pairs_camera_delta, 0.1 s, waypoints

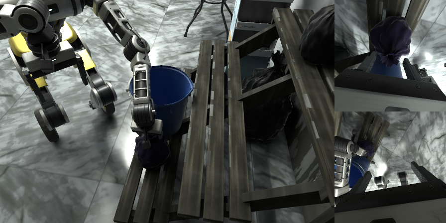R -288 -64 650, 0 68 73, -82 43 -39, 110. L -69 96 959, 6 43 90, -98 -12 13, 74. Camera 942, 0 -68 -73

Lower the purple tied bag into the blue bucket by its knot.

R: position x=+0 y=+0 z=+0 | L: position x=+1 y=+8 z=+18 rotation rx=+0.4 ry=-0.3 rz=+0.1
